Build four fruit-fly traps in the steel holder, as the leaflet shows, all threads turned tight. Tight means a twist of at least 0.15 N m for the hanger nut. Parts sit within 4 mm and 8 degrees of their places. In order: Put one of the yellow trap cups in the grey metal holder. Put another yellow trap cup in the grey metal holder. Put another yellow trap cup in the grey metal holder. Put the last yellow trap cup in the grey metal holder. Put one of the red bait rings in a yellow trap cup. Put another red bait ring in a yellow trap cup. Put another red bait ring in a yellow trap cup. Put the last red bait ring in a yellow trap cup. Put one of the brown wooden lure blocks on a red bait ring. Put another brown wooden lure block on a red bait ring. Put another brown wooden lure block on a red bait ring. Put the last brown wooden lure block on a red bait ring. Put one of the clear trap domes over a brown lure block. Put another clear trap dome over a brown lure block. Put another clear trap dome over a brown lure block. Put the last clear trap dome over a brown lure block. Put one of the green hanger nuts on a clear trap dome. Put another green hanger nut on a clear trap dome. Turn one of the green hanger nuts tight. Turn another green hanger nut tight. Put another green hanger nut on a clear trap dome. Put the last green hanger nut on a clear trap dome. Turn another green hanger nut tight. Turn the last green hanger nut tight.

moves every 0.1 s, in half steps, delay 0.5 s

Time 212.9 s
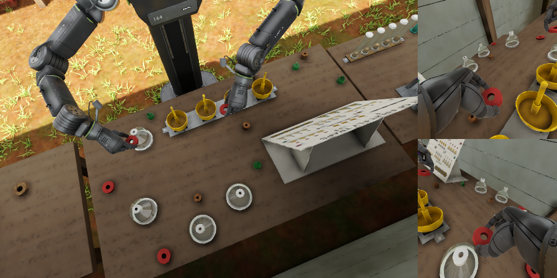C568 R418679324530591529569500427027t513512604i513564605m505538554r492536548l482534544e344648386 L500678354463593500501501600026t513488604i513436605m505462554r492465548l482465544e563621438

R567476572 L524490546502488501500
R550490557500498500500 L517502534503492500500
R534502539 L512510521
R518506523500498497500 L505512511
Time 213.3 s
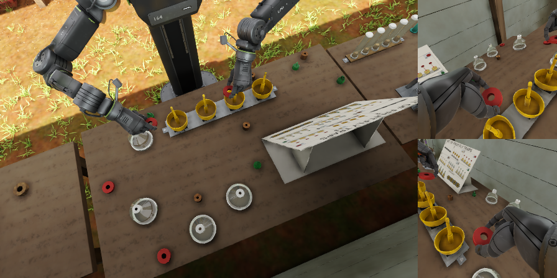C568 R437670337529591530571501430027t513512604i513564605m505538554r492536548l482534544e349650381 L504667365463593495488501599026t513488604i513436605m505462554r492465548l482465544e568618449

hold
Lt501492500
R500500503
hold
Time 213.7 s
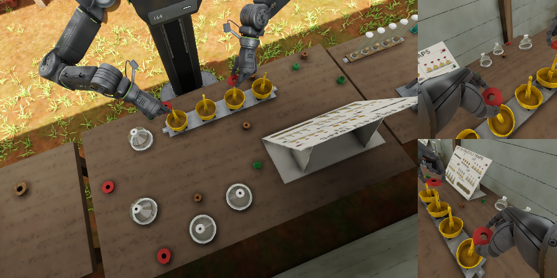C568 R449666349528591530572501431027t513512604i513564605m505538554r492536548l482534544e353651378 L509666372463593493481500598026t513488604i513436605m505462554r492465548l482465544e570618456

hold
hold
hold
hold
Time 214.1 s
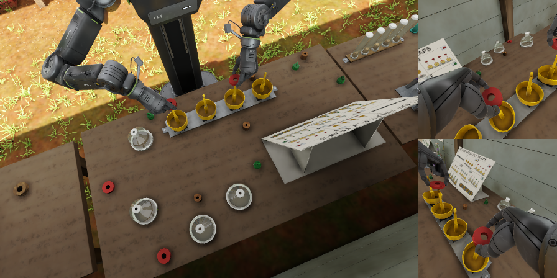C568 R450667350529591530573500431027t513512604i513564605m505538554r492536548l482534544e354652378 L509667373463593493481500598026t513488605i513436605m505462554r492465548l482465544e570618456

hold
R497500500
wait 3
R499508502499500502500 L499510502
R499522502 L499522502499498502500
R499544502 L499544502
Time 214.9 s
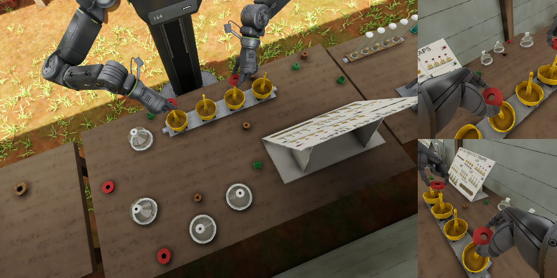C568 R450667350529591531573500431027t513512604i513564605m505538554r492536548l482534544e354652378 L509667373463593493481500598026t513488605i513436605m505462554r492465548l482465544e570618456

R499564502 L499562502e498522489
R499580502 L499580502500500500500
R499586502 L499588502
R499580502 L499580502
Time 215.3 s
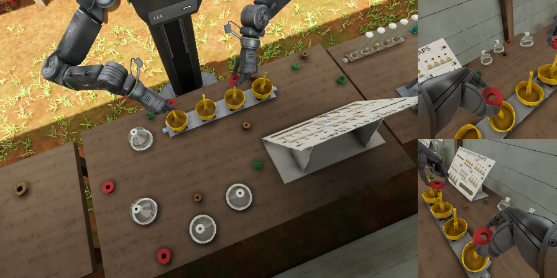C568 R450669350529591530573500431027t513512604i513564605m505538554r492536548l482534544e353652379 L509669373463593493481500598026t513488605i513436605m505462554r492465548l482465544e570619456

R499566502 L499566502
R498560503 L500560503
R498560503 L500560503
R499552502 L499552502
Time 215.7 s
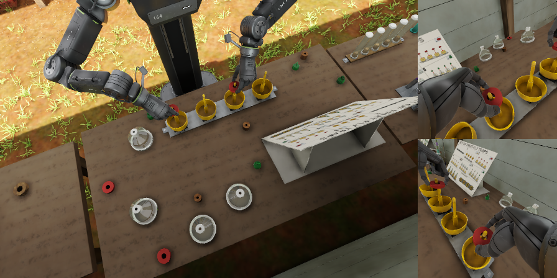C568 R450681350529591530573500431027t513512604i513565605m505538554r492536548l482534544e353656382 L509681373463593493480500598026t513488605i513436605m505462554r492465548l482465544e570624454

R499540502 L499540502
R499526502 L499526502
R499514502 L500514503
hold
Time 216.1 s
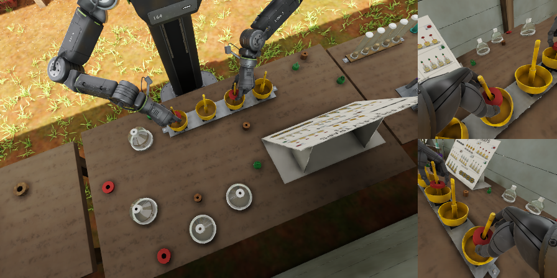C568 R450694350529591530573500431027t513512604i513564605m505538554r492536548l482534544e352660384 L509694373463593493480500598026t513488605i513436605m505462554r492465548l482465544e569630453

hold
hold
R500496503t501506500i500494500 L499496502t500494499i500506499
R500492503t500502500i500498500 L499492502t500498500i500502500
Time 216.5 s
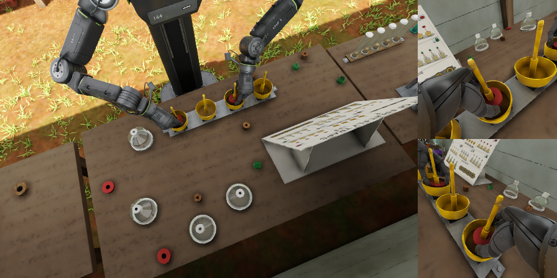C568 R450698350529591530573500431027t513512604i513564605m505538554r492536548l482534544e353662385 L509698373463593493480500598026t513488605i513436605m505462554r492465548l482465544e569633452

R499482502t500499500i500501500 L499482502t500501500i500499500
R499474502t500499500 L499472502t500501500i500499500
R499468502t500498500i500502500 L502462501t500502500i500498500e501476498
R497468500500498500500t500497500i500502500 L507456497t500502500i500498500e505470503
R495466494500496500500t500495500i500506500m500500501r500500501l500500501 L524448487t500505500i500494500m500500501r500500501l500500501e504466505
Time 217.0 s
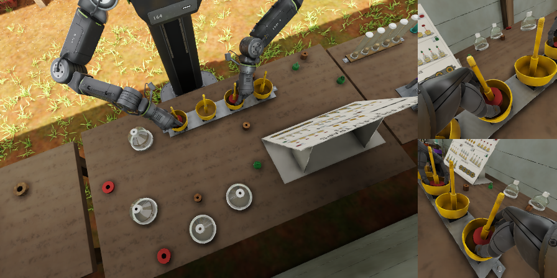C568 R450698350529591530573500431027t513512604i513565606m505538554r492536548l482534544e353662385 L509698373463593493480500598026t513488605i513436605m505462554r492465548l482465544e569633452

R489466485500494500500t500490500i500511500m500499504r500500503l500499503 L543446474500498500500t500510500i500489500m500501504r500501504l500502502e504462505
R482478470500490500500t500491500i500511500m500500505r500499503 L557452454500496500500t500510500i500488500m500501506r500500503l501502503
R473492459500486500500m500500505r500500503l500500503 L556460434499494502500m500501506r500500503l500501502
R464504448500484500500m500500505r499500503l500500502 L535462408499490502500m500500504r500500503l500500502
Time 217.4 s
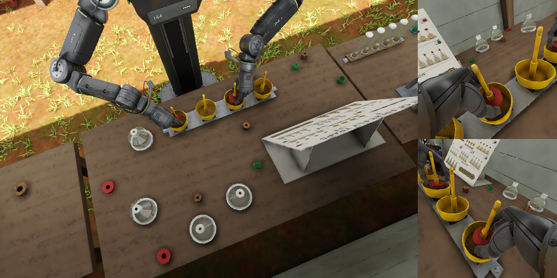C568 R450693350528591530573500431031t513509604i513567606m505538554r492536548l482534544e352660384 L509692372463593493480500598029t513490605i513434605m505462554r492465548l482465544e569630453

R457508443500482500500 L505462389499488502500r500500502
R456502447500482500500l500500501 L470466389499486502500m500500501r500500502e458486397
R458492459500484500500r500500501l500500501 L445472400500486500500m500500501l500500501e450486397
R471486482500488500500 L434478424498488499500l500500501
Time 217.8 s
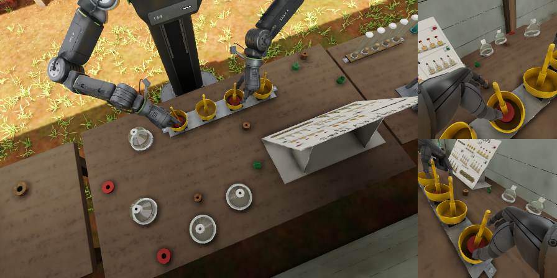C568 R448690346527591531575500434045t512501604i513578606m505537558r492535551l482533547e352658383 L516685367463593492479500598044t513499605i512422606m505464559r492465552l482467546e569624453

R483486503 L436484445497492500500r500501501l500500501
R495488514r500499501 L449490464497494500500l501500502
R500490517 L464494478
L479496488
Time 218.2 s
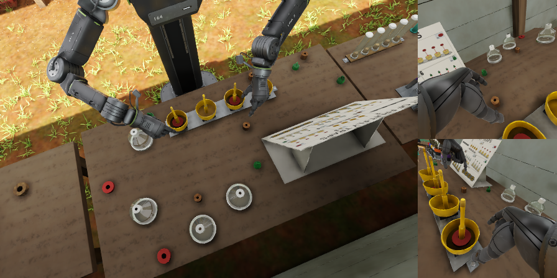C568 R441690337524591534582500443047t513499604i513579606m505537562r491535553l482534549e353657381 L517680349462592490473499596047t513501605i512421605m505464562r492465554l482467548e563622438

R503496507r500499501
R502498504
hold
hold
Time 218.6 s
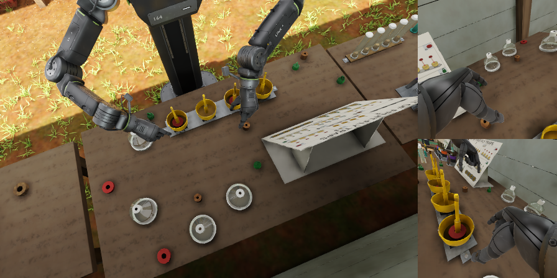C568 R438688337522591535584500446047t513499604i513579606m505537562r491534555l481533549e352656382 L506677339463592488468500595047t513501605i512421605m505464562r492466555l482467550e557621428

hold
hold
hold
L503500502
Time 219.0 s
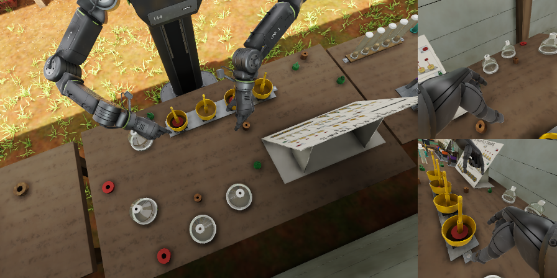C568 R438688338522591535584500446047t513499604i513579606m505537562r491533556l481533549e352656382 L505677338463592487468500595047t513501605i512421605m505464562r492466555l482467550e557622427

R502498504
hold
hold
L500498503
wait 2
B502500499
B508499495
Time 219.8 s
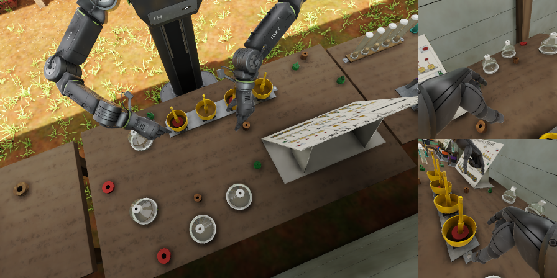C568 R438688338522591535584500446047t513499604i513579606m505537562r491533556l481533549e352656382 L505677338463592487468500595047t513501605i512421605m505464562r492466555l482467550e557622427

B517497489
B525495482
R499502494 B533493477
B540492473
B545491469
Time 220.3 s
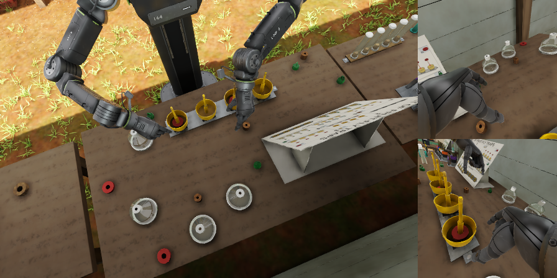C568 R438688337523591535584500445047t513499604i513579606m505537562r491533556l481533549e352656381 L505676337463592487468500595047t513501605i512421605m505464562r492466555l482467550e557622425

B549490465
B552489464
B554489463
B554489463
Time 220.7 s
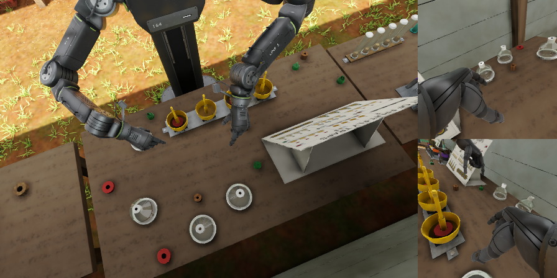C568 R431688323525591534580500440047t513499604i513579606m505537562r491533556l481533549e348656373 L498677319462592490475500597047t513501605i512421605m505464562r492466555l482467550e556622403

B552489464
B549489466
B544491469
B539492472
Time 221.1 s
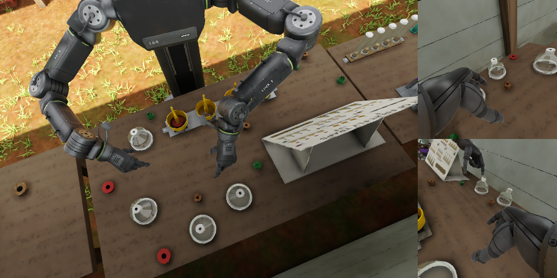C568 R419688302528591531573500431047t513499604i513579606m505537562r491533556l481533549e342656361 L485677290461592494485500599047t513501605i512421605m505464562r492466555l482467550e551622368

B532494477
B525495483
B517497489
B508499494
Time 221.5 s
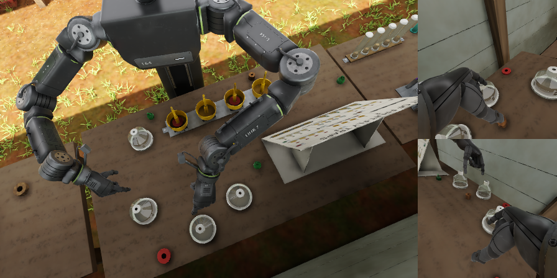C568 R404688283532591528565500424047t513499604i513579606m505537562r491533556l481533549e334656350 L468677264461592499496500600047t513501605i512421605m505464562r492466555l482467550e543622335

hold
hold
hold
hold
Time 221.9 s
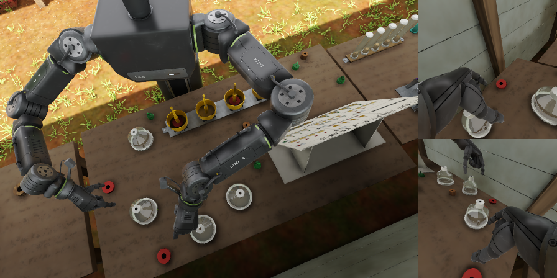C568 R395688273533591526561500421047t513499604i513579606m505537562r491533556l481533549e329656345 L458677251461592501502500600047t513501605i512421605m505464562r492466555l482467550e538622318

hold
hold
hold
R496502509 L496508492500498500500
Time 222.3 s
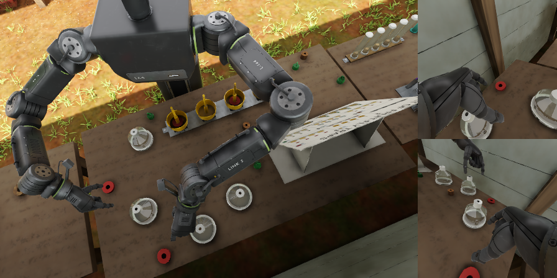C568 R395688274533591525561500420047t513499604i513579606m505537562r491533556l481533549e329656345 L459677252461592501502500600047t513501605i512421605m505464562r492466555l482467550e538622318

R490508515500498500500 L487522476499496502500
R477516526 L472540449500494503500
R466522535500496500500 L460552428499492504500
R460522540 L453558413499490504500
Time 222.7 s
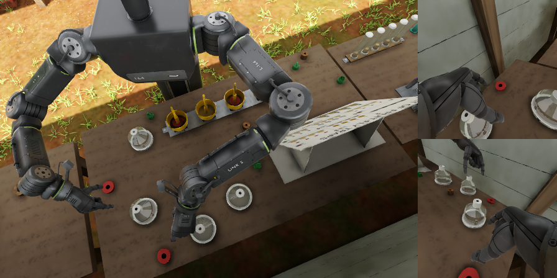C568 R395688274533591526561500420047t513499604i513579606m505537562r491533556l481533549e329656345 L458677251461592501502500600047t513501605i512421605m505464562r492466555l482467550e537622318

R457522541500496500500 L451558410498490503500
R465522536 L457554419498490503500e396542466
R472524529 L465550434
R483522520 L478542455497494500500
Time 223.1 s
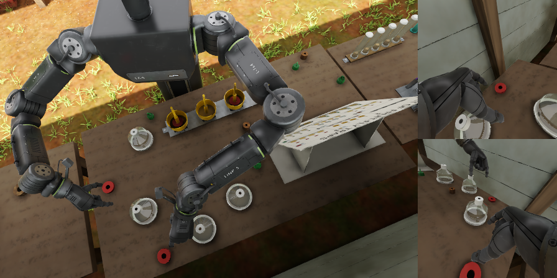C568 R392690277533591526561500421047t513499604i513579606m505537562r491533556l481533549e327655348 L455683244460591500499499600047t513501605i512421605m505464562r492466555l482467550e530626314

R492518511 L488534475
L497520490
hold
hold
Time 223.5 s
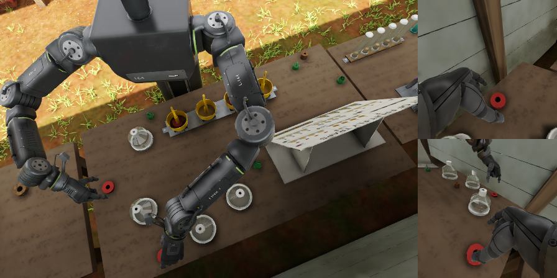C568 R385695283532591526563500422047t513499604i513579606m505537562r491533556l481533549e323652355 L446693229458591498494499600047t513501605i512420605m505464562r492466555l482467550e514633308

hold
hold
R502512504t500505500i500496500l501499501 L500512503t499497500i500504500
R502526504 L500526503
